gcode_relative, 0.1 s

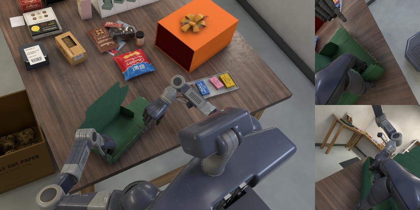R 443 -125 76, -9 41 -91, -18 89 42, 69, tips 15 -12 123, 16 101 125, 6 44 74, -10 40 66, -21 39 60. L 462 105 20, 1 18 -98, -4 98 18, 3, tips 18 -30 125, 24 -49 123, 6 -47 124, -10 -43 56, -22 -42 51. Base. Camera -178 476 1496, 41 -41 -82, -60 -80 10

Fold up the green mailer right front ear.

T1 G91 G1 X6.6 Y-1.1 Z-2.3 A0.0 B0.0 C0.0 S69.8
T2 G91 G1 X-0.4 Y-0.2 Z0.2 A0.0 B0.0 C0.0 S0.0
